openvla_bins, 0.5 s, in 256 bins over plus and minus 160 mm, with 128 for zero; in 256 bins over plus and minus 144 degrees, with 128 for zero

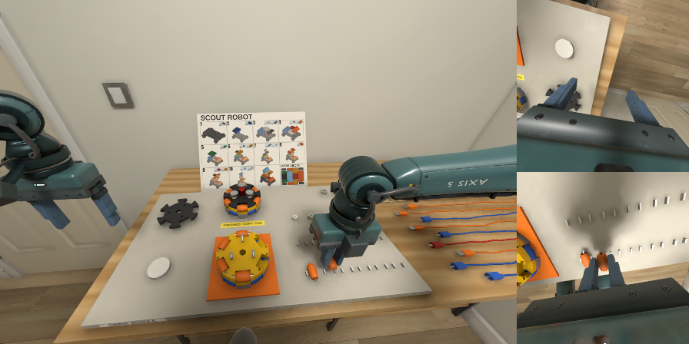R 159 190 376, -1 85 53, 99 -5 10, 18. L -347 98 349, 0 85 53, -100 4 -6, 90. Base. Head -4 32. Camera 426, 0 -85 -53

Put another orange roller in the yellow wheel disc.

50 94 145 124 107 129 22 128 128 128 128 128 128 208 128 128 128 128 128
